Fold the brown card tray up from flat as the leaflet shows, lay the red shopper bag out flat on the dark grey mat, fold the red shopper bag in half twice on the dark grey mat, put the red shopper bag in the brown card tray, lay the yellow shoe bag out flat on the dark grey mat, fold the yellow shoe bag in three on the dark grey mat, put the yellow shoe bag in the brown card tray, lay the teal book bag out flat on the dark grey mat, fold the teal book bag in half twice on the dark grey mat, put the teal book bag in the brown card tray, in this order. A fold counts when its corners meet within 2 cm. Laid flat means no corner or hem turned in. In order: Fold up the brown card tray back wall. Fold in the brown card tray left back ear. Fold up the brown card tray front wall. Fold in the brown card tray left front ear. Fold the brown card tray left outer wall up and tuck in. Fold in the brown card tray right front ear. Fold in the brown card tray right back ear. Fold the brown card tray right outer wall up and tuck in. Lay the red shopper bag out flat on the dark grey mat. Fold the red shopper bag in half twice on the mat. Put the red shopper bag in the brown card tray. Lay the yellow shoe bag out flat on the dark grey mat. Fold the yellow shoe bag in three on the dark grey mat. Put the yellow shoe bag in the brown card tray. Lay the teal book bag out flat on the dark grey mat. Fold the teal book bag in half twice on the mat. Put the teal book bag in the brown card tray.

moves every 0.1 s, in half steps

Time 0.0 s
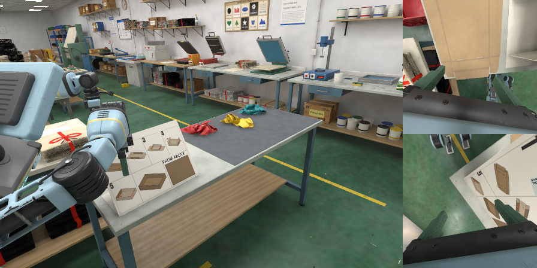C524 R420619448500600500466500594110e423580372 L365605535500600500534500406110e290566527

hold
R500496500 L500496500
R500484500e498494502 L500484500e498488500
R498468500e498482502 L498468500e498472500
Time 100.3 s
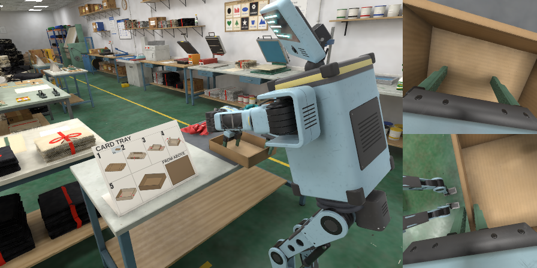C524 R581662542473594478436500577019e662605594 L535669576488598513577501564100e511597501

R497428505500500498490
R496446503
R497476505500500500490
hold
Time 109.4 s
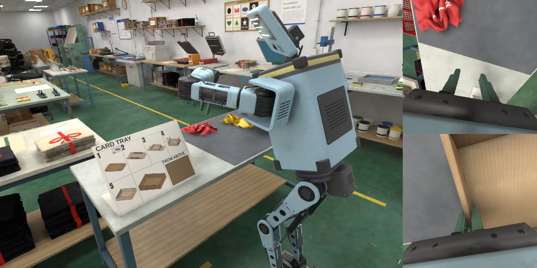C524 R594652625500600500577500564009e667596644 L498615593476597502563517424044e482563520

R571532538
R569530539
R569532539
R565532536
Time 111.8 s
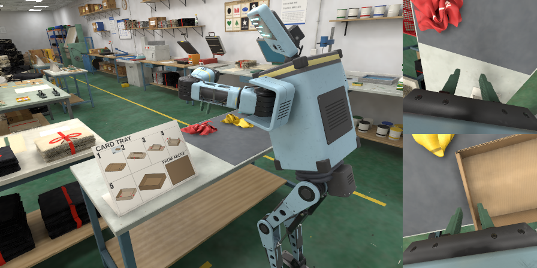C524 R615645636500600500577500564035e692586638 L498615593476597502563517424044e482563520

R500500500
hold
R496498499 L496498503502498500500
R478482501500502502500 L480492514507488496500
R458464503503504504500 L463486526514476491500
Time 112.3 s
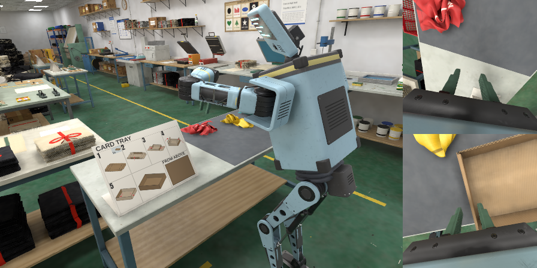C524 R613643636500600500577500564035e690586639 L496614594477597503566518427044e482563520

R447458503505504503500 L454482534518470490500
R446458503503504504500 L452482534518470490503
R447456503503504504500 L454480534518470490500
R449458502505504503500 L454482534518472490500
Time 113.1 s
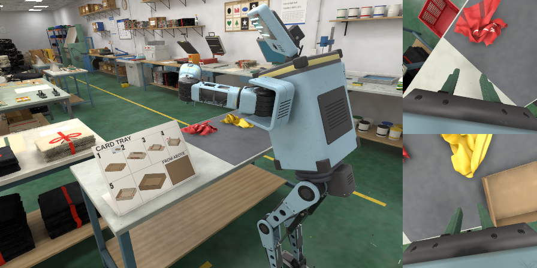C524 R589625638494600507581500559035e667585646 L477606609487597521592520467047e482564521

R423462512507504505500 L461486527515476493500
R410460517509506506503 L459482529517476492500
R404464520509506506500e415478501 L463484526515478493500
R402466522512506508500 L466486525513478493500
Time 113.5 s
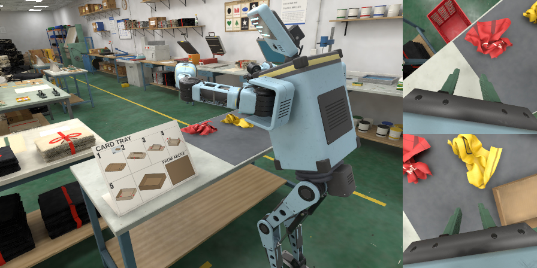C524 R570617641491599513583500556039e649581648 L468602615488595530598516487047e483564523

R402466522512506508500 L468488523513480493500
R401466523512504508504 L468488523513480493500
R401468523512504508500 L468486521511482494500
R402468522512506508500 L468486523511482496500
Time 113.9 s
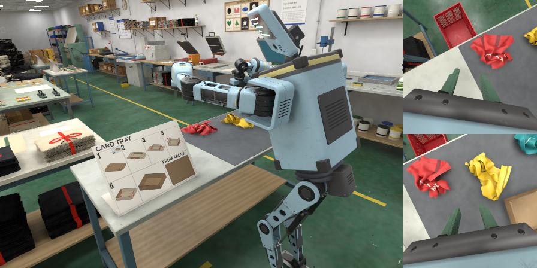C524 R549609646487597522585500552043e630576645 L461600620488593536599511503047e485564526

R402466522512506508500 L468486523513480495500
R401466523512506508503 L468486523513480493500
R401466523512506508500 L468486523511480494500
R403468524512504508500 L468488523511480496500
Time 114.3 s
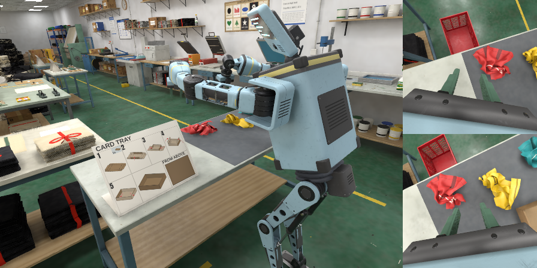C524 R527602651484594530588500548046e611570636 L454597625487590542598505518047e488564531

R409470523512504508500 L470488521511482496500
R416472519511504506500 L473488518511484496500
R440478515507504505500 L480490514507488496500
R473490508505502503503
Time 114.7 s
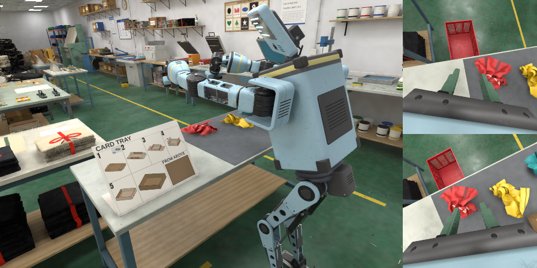C524 R510596655482591537589500545046e594563622 L449594629485587547595500530047e492563536

L498498502
hold
hold
hold
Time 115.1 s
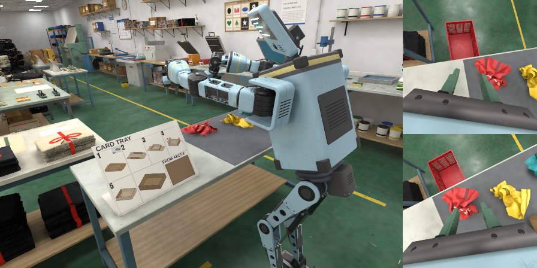C524 R509596655481591538589500545049e594563622 L448594629485587547595500531047e493563537

hold
hold
hold
hold
hold
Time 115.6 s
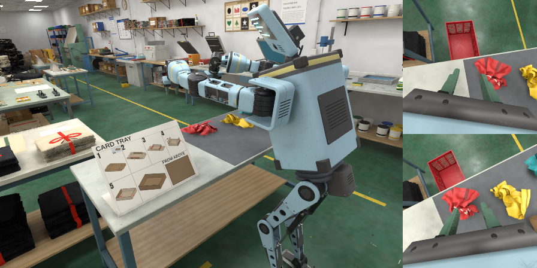C524 R509596655481591538589500545049e594563622 L448594629485587547595500531047e493563537

B500496500
B500488500
B499480500
R505500505 B499473501
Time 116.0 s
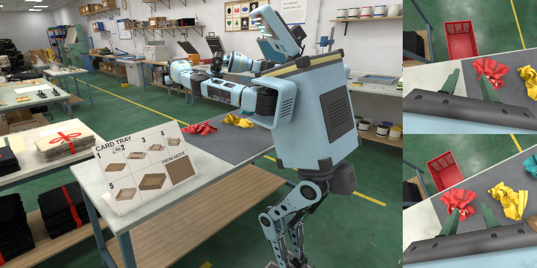C524 R514596659481591538589500545049e598563625 L453594632485587547595500531047e496563539

B500470501
B500471501
B500475500
B500481500
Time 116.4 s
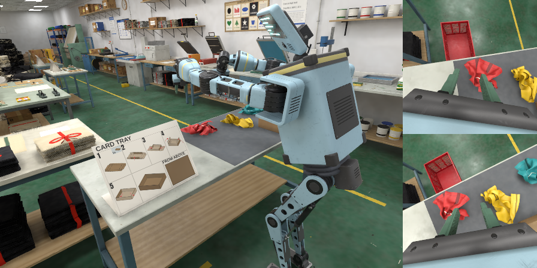C524 R522596666481591538589500545049e607563633 L462594640485587547595500531047e506563547

B500489500
L497500496502500500500
hold
hold
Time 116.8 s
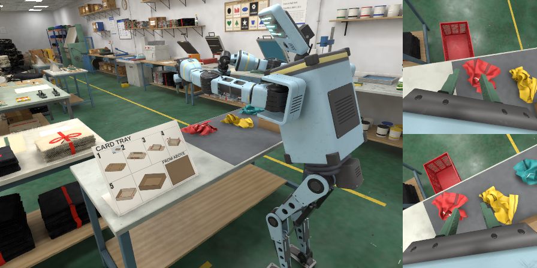C524 R524596668481591538589500546049e609563635 L463594641485586548595500531047e507563548

hold
hold
hold
hold
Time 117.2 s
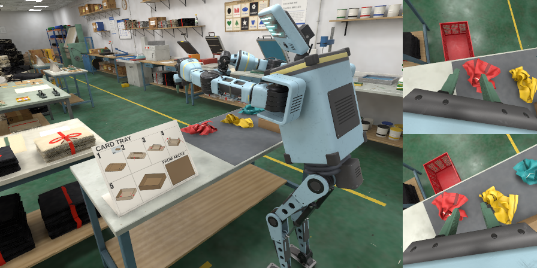C524 R524596668481591538589500545049e609563634 L464594641485586548595500531047e507563548

hold
R500504500 L500504500
R500516502e499512506 L500516502e494522501
R500530502498500498500e499526513 L500532502498500498500e488544502
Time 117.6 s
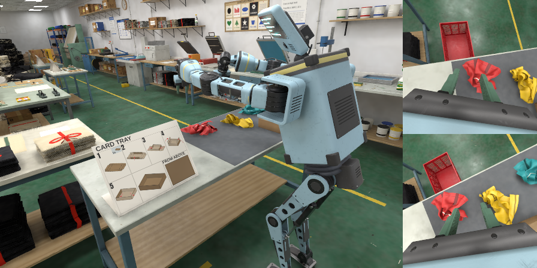C524 R524597668481591538589500545049e609564635 L464595641485586548595500531047e507565548

R498542500e500540518 L498546500e482562502
R498544500e501546522 L498544500e479568496
R500546500e503546522 L500546500e481570496
R502546500e502544518 L502546500e483568497
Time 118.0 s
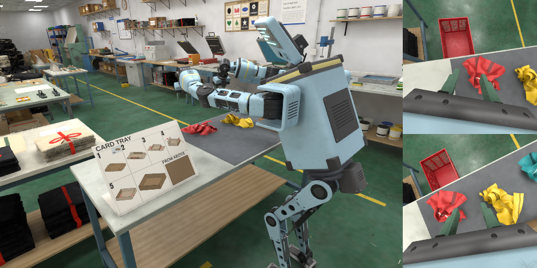C524 R524610668482591537589500545049e610574639 L464608641485587547595499531047e503580548

R500540500e501540514 L500538500e487556499
R500530500e500534512 L500530500e490546502
R500530500e500536510 L500532502e492546502
R500534500e500538510 L500534500e492548502
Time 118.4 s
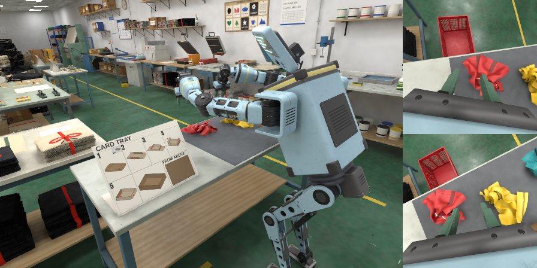C524 R524617668482591537589500545049e610582642 L464616641485587547595499531047e501591548

R500536500e500538510 L500534500e492550502
R500538500e500540510 L500536500e492552502
R500540500e500544510 L500540500e494556501
R500538500e500542510 L500538500e495554503
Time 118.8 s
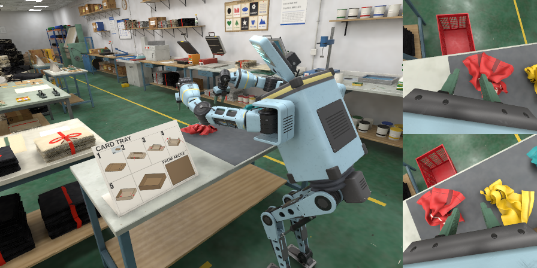C524 R524626668482591537589500545049e610592645 L463624641485587547595499531047e499603548

R500540500e500542510 L500540500e495556503
R500542500e500544510 L500542500e495556503
R500542500e500544510 L500542500e496556503
R500544500e500544510 L500544502e496558503
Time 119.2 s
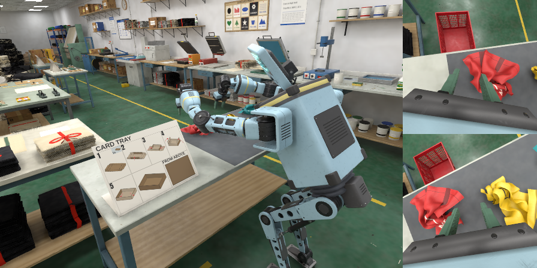C524 R524635668481591537589500546049e610601647 L463633641485587547595500531047e498615549

R500544500e500546510 L500544500e496560503
R500540500502500502500e500544510 L500540500502500500500e497558505
R500530500e500536510 L500530500e497550505
R500520500e499526506 L500520500500500502500e500540508
